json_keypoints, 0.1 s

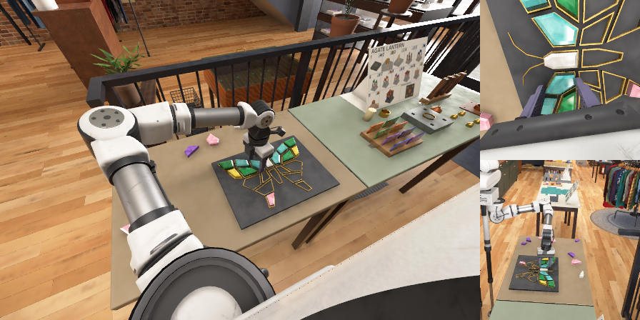R 621 -264 34, -1 0 -100, -98 -19 1, 59. Base. Camera 241 -31 574, 59 -26 -76, -40 -92 0
{"arm": {"points": [621.3, -263.3, 154.0, 659.2, -256.2, 33.7, 581.9, -270.8, 34.2]}, "base": [0.0, 0.0, 0.000]}

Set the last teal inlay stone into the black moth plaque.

{"arm": {"points": [620.8, -263.1, 149.7, 666.5, -254.8, 29.5, 574.5, -272.2, 29.8]}}
